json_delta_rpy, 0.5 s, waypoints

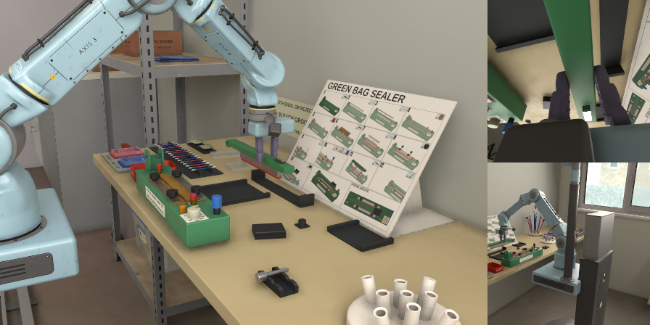R 625 -13 110, 1 0 -100, 100 1 1, 26. Base. Camera 79 -977 417, 44 85 -28, 89 -46 0

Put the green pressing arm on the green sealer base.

{"arm": {"position": {"x": -200.7, "y": -8.0, "z": 38.9}, "rotation": {"roll": 0.0, "pitch": 0.5, "yaw": -0.9}, "grip": 0.01}}
